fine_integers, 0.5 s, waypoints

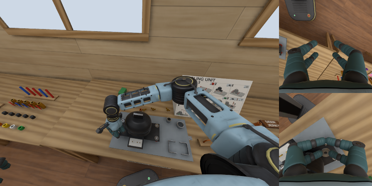R 374 54 81, -10 14 -99, 83 56 -1, 0, tips 19 -6 108, 19 7 109, -19 15 109, -19 -15 109. L 270 409 248, 0 0 -100, 0 100 0, 40, tips 18 28 131, 19 -28 131, -19 -28 131, -19 28 131. Base. Camera 129 -21 624, 67 -20 -72, -28 -96 0
37448,5445,8122,-13984,-26372,-1115,0,1857,-595,10834,1857,718,10854,-1857,1481,10915,-1857,-1478,10911,26966,40875,24822,-61,31388,-18,3985,1839,2817,13077,1857,-2787,13099,-1857,-2803,13086,-1857,2768,13109,0,0,0

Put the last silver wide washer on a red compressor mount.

37491,5518,6643,-13986,-26384,-1151,0,1857,-488,10767,1857,484,10684,-1857,1117,10722,-1857,-1116,10720,26823,40917,24987,-70,31444,-57,4026,1839,2834,13081,1857,-2820,13104,-1857,-2764,13108,-1857,2779,13105,9,-75,5
